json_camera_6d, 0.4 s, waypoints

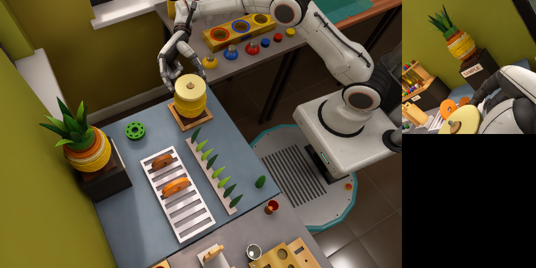R -50 -182 1026, 46 88 -13, -87 42 -25, 65, tips 21 8 177, 21 124 178, 9 64 89, -14 61 79, -31 59 72. Base. Camera 982, 4 -48 -88
{"arm": {"position": [-0.050, -0.182, 1.026], "rotation": [0.168, -0.227, -0.959, -0.873, 0.418, -0.251], "gripper": 0.065, "thumb": [0.021, 0.008, 0.177], "index": [0.021, 0.124, 0.178], "middle": [0.009, 0.064, 0.089], "ring": [-0.014, 0.061, 0.079], "little": [-0.031, 0.059, 0.072]}, "base": [0.000, 0.000, 0.000]}

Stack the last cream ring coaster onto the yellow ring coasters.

{"arm": {"position": [-0.051, -0.163, 1.059], "rotation": [0.166, -0.227, -0.960, -0.874, 0.417, -0.250], "gripper": 0.050, "thumb": [0.022, 0.032, 0.176], "index": [0.022, 0.100, 0.177], "middle": [0.009, 0.063, 0.090], "ring": [-0.014, 0.061, 0.080], "little": [-0.030, 0.059, 0.073]}, "base": [0.000, 0.000, 0.000]}
